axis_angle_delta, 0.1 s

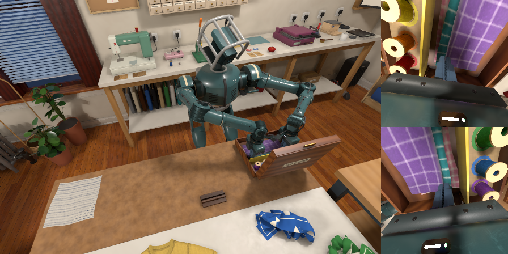R 453 60 36, 0 0 -100, 100 1 0, 2. L 453 252 36, 0 1 -100, -100 -1 0, 2. Base. Camera 979 -374 864, -71 13 -69, 24 97 -6

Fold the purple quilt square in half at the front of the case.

right position: 0.7 0.0 -0.1; rotation: 0.11 -0.99 0.02 0.1; gripper: 0.5
left position: 0.6 -0.1 -0.2; rotation: 0.15 -0.94 -0.30 0.1; gripper: 0.5
base: 0.0 0.0 0.0
